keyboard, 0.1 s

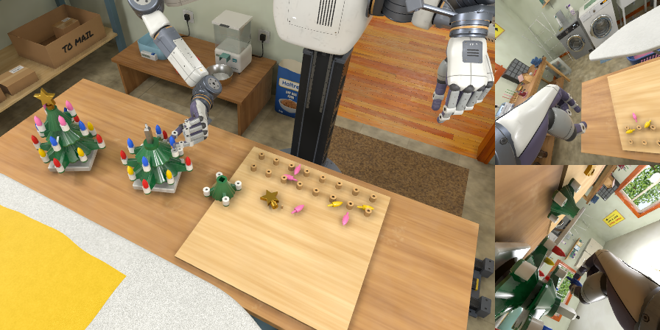R -197 693 707, -74 0 -67, 67 0 -74, 3, tips 16 34 124, 16 59 125, 7 45 63, -10 43 56, -22 42 51. L 377 460 556, 0 100 0, 8 0 100, 11, tips 15 -29 124, 15 -66 125, 6 -44 74, -10 -40 66, -21 -39 60. Base. Camera 843, 0 74 67, 100 0 0

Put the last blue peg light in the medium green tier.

R> f2 x3
